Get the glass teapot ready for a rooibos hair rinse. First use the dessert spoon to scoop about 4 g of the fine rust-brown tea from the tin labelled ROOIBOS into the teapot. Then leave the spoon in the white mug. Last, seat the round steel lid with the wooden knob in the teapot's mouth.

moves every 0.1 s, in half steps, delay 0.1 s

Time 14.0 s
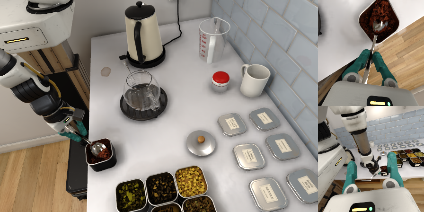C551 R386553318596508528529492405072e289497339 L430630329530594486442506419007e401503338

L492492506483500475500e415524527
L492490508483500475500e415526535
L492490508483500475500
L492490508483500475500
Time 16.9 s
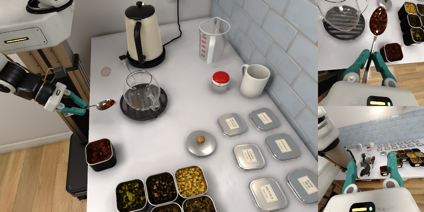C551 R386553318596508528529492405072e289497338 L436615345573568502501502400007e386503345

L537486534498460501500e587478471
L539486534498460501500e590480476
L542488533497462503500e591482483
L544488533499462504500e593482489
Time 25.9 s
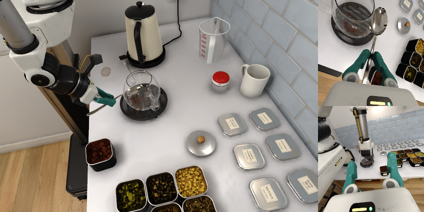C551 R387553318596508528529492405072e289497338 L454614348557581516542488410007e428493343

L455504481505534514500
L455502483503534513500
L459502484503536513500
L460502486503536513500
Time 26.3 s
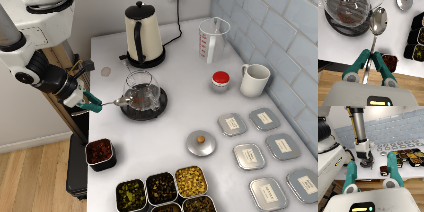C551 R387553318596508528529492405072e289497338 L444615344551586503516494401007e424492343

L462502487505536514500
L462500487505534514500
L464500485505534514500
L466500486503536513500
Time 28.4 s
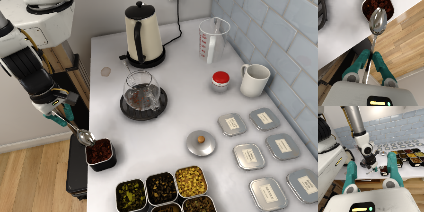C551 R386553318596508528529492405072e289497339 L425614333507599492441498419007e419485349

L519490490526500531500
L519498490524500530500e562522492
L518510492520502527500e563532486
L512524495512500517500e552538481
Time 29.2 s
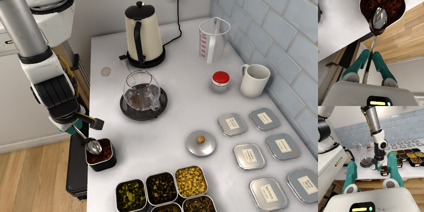C551 R387553318596508528529492405072e289497339 L430620329478596515442500419007e437495344

L510524500490500489500e504514493
L512518501488500483500e489506493
L512514501485500478500
L508510502483500475500
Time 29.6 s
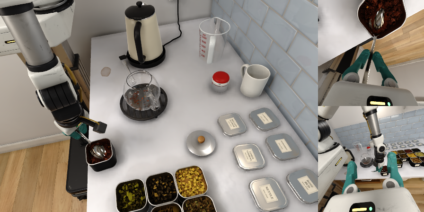C551 R387553318596508528529492405072e289497339 L432625329487599509441499419007e437498342

L503508503482500473500
L501504504482500471500
L499500504482500471500
L497496505484500473500
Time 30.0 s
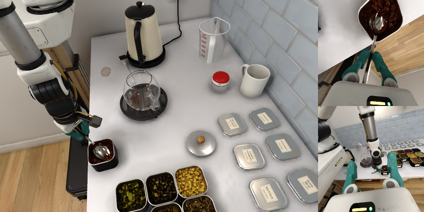C551 R387553318596508528529492405072e289497339 L432627329502600498441500419007e428498340

L495494505483500475500
L494492507483500477500
L494494507483500475500
L494496507484500473500
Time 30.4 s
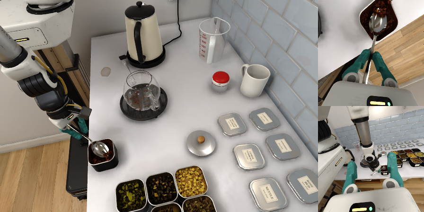C551 R387553318596508528529492405072e289497339 L431626329521597485441500419007e408499339

L490496506482500473500
L489496510480500471500e399532519
L487496509480500471500
L490496508479500468500
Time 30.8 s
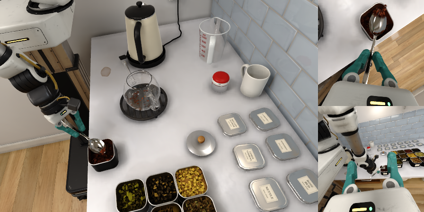C551 R386553318596508528529492405072e289497339 L430626330538588473442501419007e388505342

L492496508481500469500
L494496507482500473500
L495498505484500480500
L499498504491500487500
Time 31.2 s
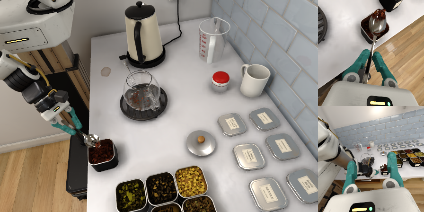C551 R386553318596508528529492405072e289497339 L428625331553577463442502419007e374511349

hold
hold
hold
hold
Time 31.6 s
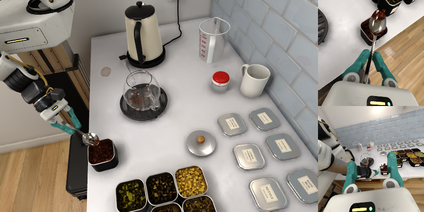C551 R386553318596508528529492405072e289497339 L428625331557572460442502419007e370514352

hold
L501500504497498495500
L505498505492496490500
L508496508488490483500
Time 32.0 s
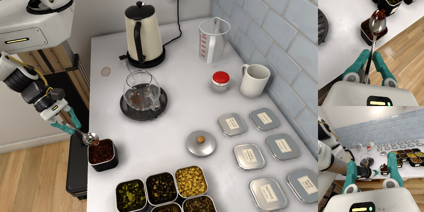C551 R386553318596508528529492405072e289497339 L428625332559570460443502418007e368516353

L511492513485486478500
L516488520486478480500
L521482525490470483500
L522478530494464490500
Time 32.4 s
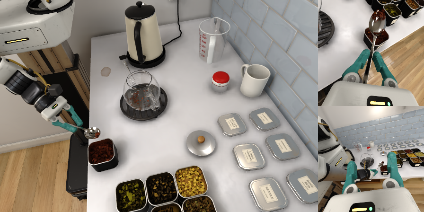C551 R386553318596508528529492405072e289497339 L430623334572558462453501412007e366519355

L521476534499462496500
L522476536500462500500
L525478535500462502500
L527480533499460504500
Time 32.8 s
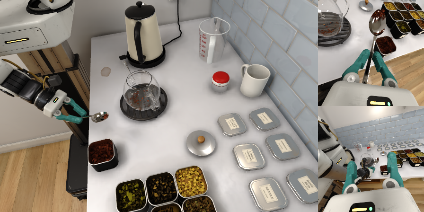C551 R386553318596508528529492405072e289497339 L433619340581555479474500403007e371515351

L529482534499460504500
L529486532499462504500
L531488532499462506500e565474468
L533488533499460506500e578474465
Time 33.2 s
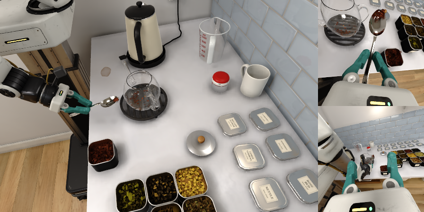C551 R386553318596508528529492405072e289497339 L439616346582557500501499400007e380509345

L535488533499462506500e586474469
L537488534499462506500e586476475
L539490534499462506500e585478481
L542490533499462506500e592478487
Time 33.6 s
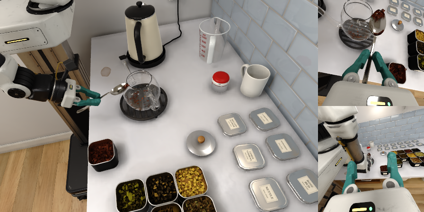C551 R386553318596508528529492405072e289497339 L445614352576561522528499404007e397504339

L543490535499462506500e604480494
L542490533497466505500e611480502
L538492530497470505500e606484511
L529494523499476504500e587488513
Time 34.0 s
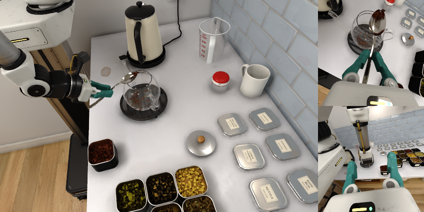C551 R386553318596508528529492405072e289497339 L454612359566564539552499414007e417500338

L521496517499482504500e563494513
L510496511e535496508
L503498505
hold
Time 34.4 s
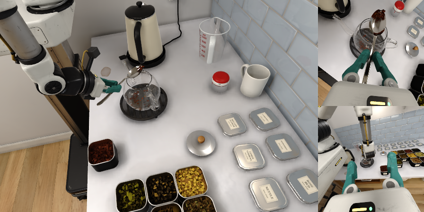C551 R387553318596508528529492405072e289497338 L458611362558566547562500422007e431498340

hold
hold
hold
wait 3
L500500498493496494500
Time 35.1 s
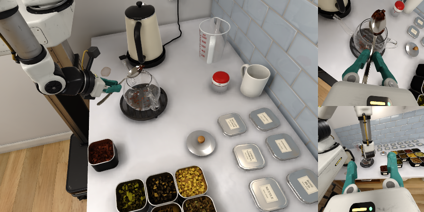C551 R387553318596508528529492405072e289497338 L458611362558566547562500422007e431498340

L504502493484490488500
L507502489477486482500
L509502488474484479500
L511500488472484479500
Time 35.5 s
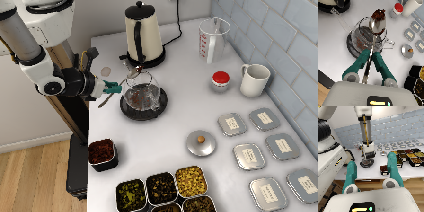C551 R387553318596508528529492405072e289497338 L459612360561566544567486427007e428499339

L511498488470484478500
L511496490471482477500
L511496490473482477500
L511496490473484477500
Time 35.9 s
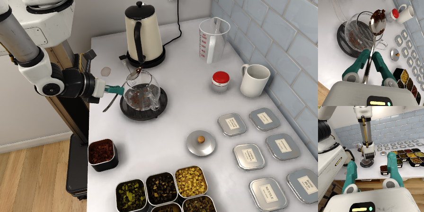C551 R387553318596508528529492405072e289497338 L461611357566564538571461441007e425500338

L510494492470484478500
L510492492470484478500
L512492495472482479500
L512494495473482477500
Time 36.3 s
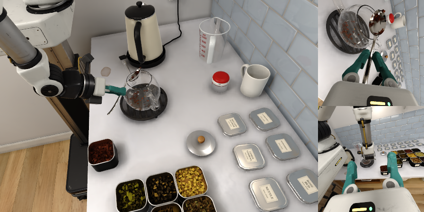C551 R387553318596508528529492405072e289497338 L464610355572561534570440460007e421500337

L512494495471482477500
L511494496471484477500e477512494
L513494499473484477500e477512494
L510492500473482477500e483512494
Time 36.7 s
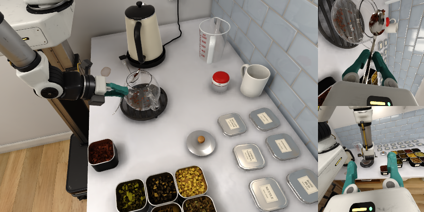C551 R387553318596508528529492405072e289497339 L466610354576557531564426479007e419502336

L510492500472482479500e485510494
L510492500470484478500
L510492502470484478500
L507490504472482479500
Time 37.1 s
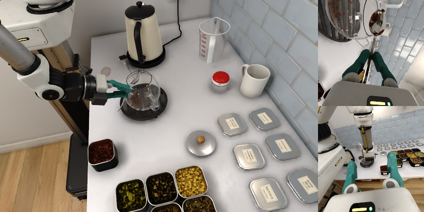C551 R387553318596508528529492405072e289497339 L468608354581550530550414506007e414505335

L507490506473482477500
L506490508473482477500
L506492510473484477500
L504492509472484479500
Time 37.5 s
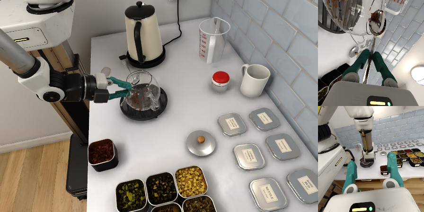C551 R387553318596508528529492405072e289497339 L470606354585543531534411529007e412507334

L504492511472482479500
L501490513470482478500
L501492513472484479500
L501494513477486482500
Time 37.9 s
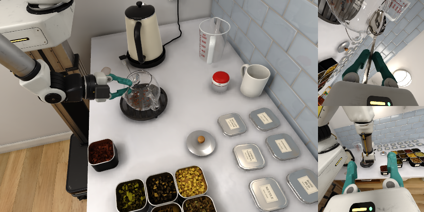C551 R387553318596508528529492405072e289497339 L470605356587536534516415550007e410509334

L500496510481488485500
L500496508490492491500
L501494504
L503482503500500500500
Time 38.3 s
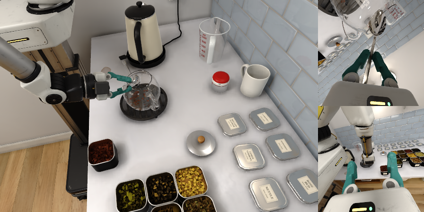C551 R387553318596508528529492405072e289497339 L470604358587533536505420560007e409510333

L507466504500502502500
L521448505499506504500e503446523
L540440505498508508500e507436530
L568456508497514512500e521450525
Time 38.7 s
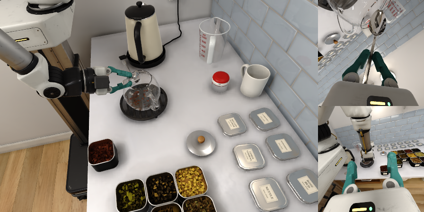C551 R387553318596508528529492405072e289497339 L472598358587534534508420560007e409504336

L592482512496520518500
L605498515495524519500
L605502515495524521500
L605504515495524521500
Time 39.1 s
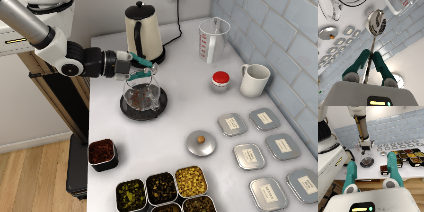C551 R387553318596508528529492405072e289497339 L491593360586546521526424560007e419497339

L605502515494524523500
L605502515494524523500
L605500515495524521500
L605502515493524521500
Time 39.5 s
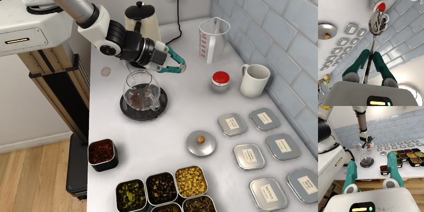C551 R387553318596508528529492405072e289497339 L513594362580559506546431556007e440493346

L606500513493524521500
L600500513495522519500
L587498513496520518500
L565496511497514514500
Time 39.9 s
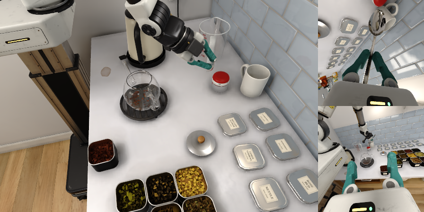C551 R387553318596508528529492405072e289497339 L531595364572569494562440551007e455492358

L545496509496510509500
L522496503
hold
L498496500
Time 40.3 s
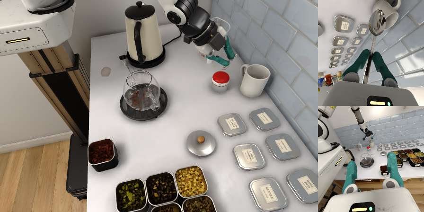C551 R387553318596508528529492405072e289497339 L542595365566574488569446547007e463491370

hold
hold
hold
hold
hold
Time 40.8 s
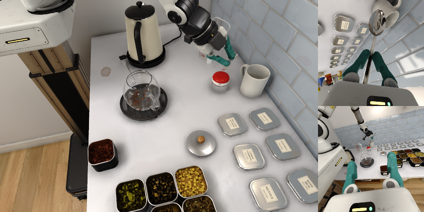C551 R387553318596508528529492405072e289497339 L542595365566574488569446547007e464491370

hold
L514498503499504504500
L536498504498510508500
L562500507497516512500
L580502509496518516500
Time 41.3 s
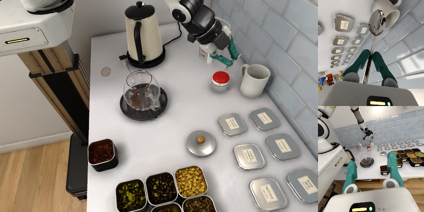C551 R387553318596508528529492405072e289497339 L545595365564575486572448545007e466492374

L593498514494520517500e566572678
L603490518492520515500e555606665
L589498523487518513500e539626622
L565524530479512509500
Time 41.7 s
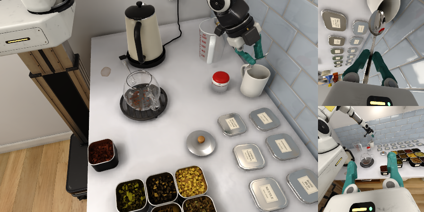C551 R387553318596509528529492405072e289497339 L563596366552582476583458536007e479505404

L538546532476508507500
L519558531474504506500
L506556528477500503500
L501550523481500502500
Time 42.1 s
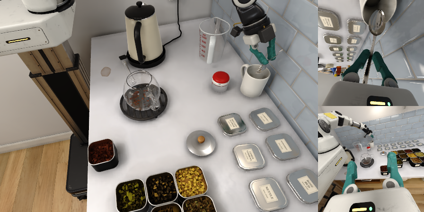C551 R387553318596509528529492405072e289497339 L573606373543580459588471536007e482533417

L500540516487500501500
R498500501 L499534514491500502500
L499530512494500501500
L499528512494500501500
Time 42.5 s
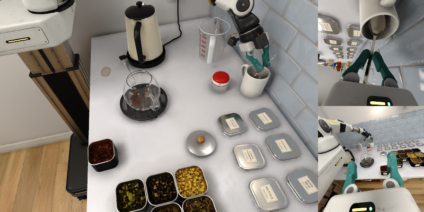C551 R387553318596509528529492405072e289497339 L574613376543577453589475539007e482541418

L501526513494500501500
L502524511494498501500
L500518508
L497508505
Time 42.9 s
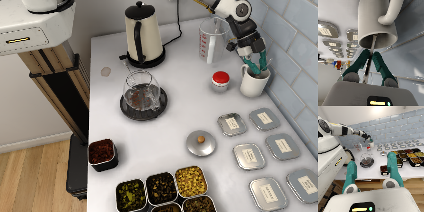C551 R387553318596509528529492405072e289497338 L574619378542575450589477540007e481549415

hold
hold
hold
L498498500
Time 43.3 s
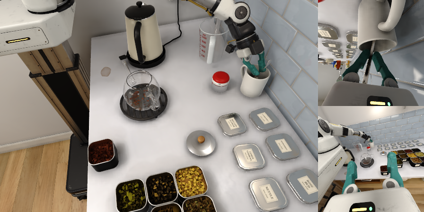C551 R387553318596508528529492405072e289497338 L574621379542575450589477540007e481550415

hold
L498498501500500500513
hold
L498496501
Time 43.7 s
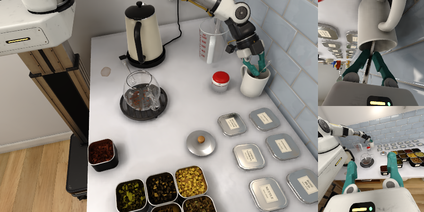C551 R387553318596508528529492405072e289497338 L574621379542575450589477540007e481550414

hold
hold
hold
L497488503
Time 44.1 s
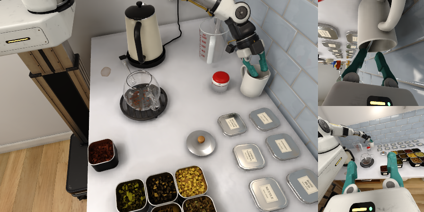C551 R387553318596508528529492405072e289497338 L574621379542575450589477540020e481550414

L495470505
L490450508502502499500
L482432506507506498500
L472436495514512495500
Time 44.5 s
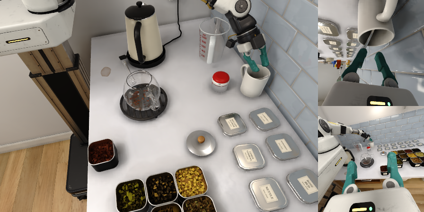C551 R387553318596508528529492405072e289497338 L573612380542576451589475539020e480541421

L463460481521520491500
L460482470527524490500
L461494466529526489500
L461498464529526489500
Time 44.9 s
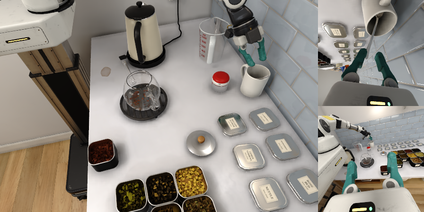C551 R387553318596508528529492405072e289497338 L566607375541581458591464520020e480528422

L459498464529526489500
L461498466529524489500
L461498466529524489500
L461500464529524489500
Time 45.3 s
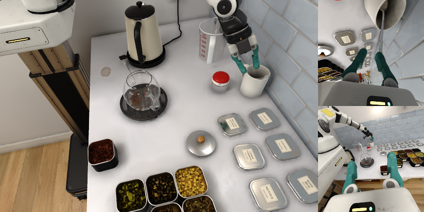C551 R387553318596508528529492405072e289497338 L558607367542585468589454495020e481517414

L461502464529524489500e499454436
L461504466529524489500e497458425
L461506466529524489500e490456411
L461506466529524489500e485460390
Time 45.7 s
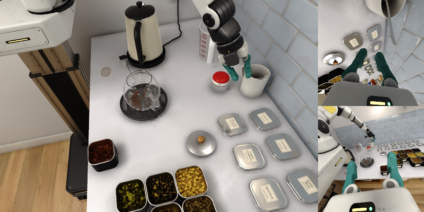C551 R387553318596508528529492405072e289497338 L552609361544587477583451474020e481510404

L461508466529524489500
L463510466529524489500
L461512466529524489500
L461512466532524487500
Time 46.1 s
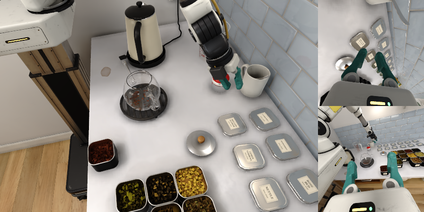C551 R387553318596508528529492405072e289497338 L544611353548587487571453447020e474503373

L463512464530524487500
L463512464530524487500
L463516466530524487500
L463518466532524487500
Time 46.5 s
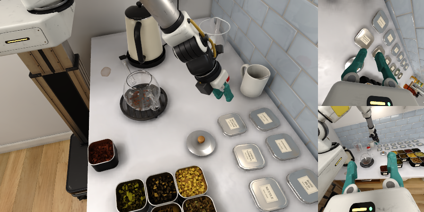C551 R387553318596508528529492405072e289497338 L536614346554584496556460427020e459509349

L463520464532524487500
L463520464530524487500
L463520466530524487500
L463520466530524487500
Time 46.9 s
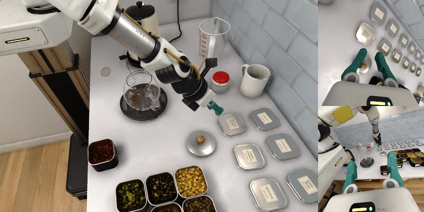C551 R387553318596508528529492405072e289497338 L530618339561580502541471413020e448517338

L463520466530524487500
L463522466528524486500
L463522464528524486500
L467522467528522488500
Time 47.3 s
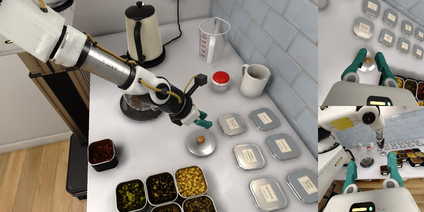C551 R387553318596508528529492405072e289497339 L522623331569572507521489403020e430530330

L471518475523518491500
L481512483516512494500
L491504494
hold
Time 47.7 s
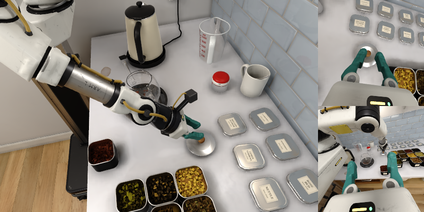C551 R387553318596508528529492405072e289497339 L518626327574567509512501401020e425535329

hold
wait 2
L503510503500502500520
L509524504
L515538508
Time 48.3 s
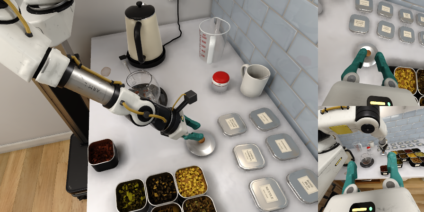C551 R387553318596508528529492405072e289497339 L519627327574567509511501401020e426537330

L519544509498500500500
L519546509
L515542508498502500500
L509534504
